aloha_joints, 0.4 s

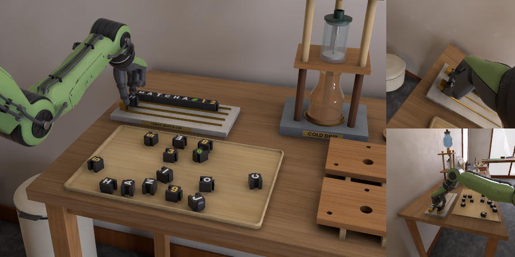R joints 34 -8 74 -72 -11, 661 -72 51, 0 0 -100, 97 22 0, 9, tips 15 31 124, 15 64 125, 7 45 63, -11 43 55. Torso joints 682. Base. Camera -246 -778 596, 76 44 -49, 50 -87 0
[0.597, -0.135, 1.296, -1.257, -0.187, 0.09, 0.015, 0.031, 0.124, 0.015, 0.064, 0.125, 0.007, 0.045, 0.063, -0.011, 0.043, 0.055, 0.682, 0.000, 0.000, 0.000]

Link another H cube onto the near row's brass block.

[0.590, -0.135, 1.272, -1.226, -0.189, 0.00, 0.016, 0.044, 0.120, 0.017, 0.050, 0.120, 0.007, 0.045, 0.063, -0.011, 0.043, 0.055, 0.682, 0.000, 0.000, 0.000]
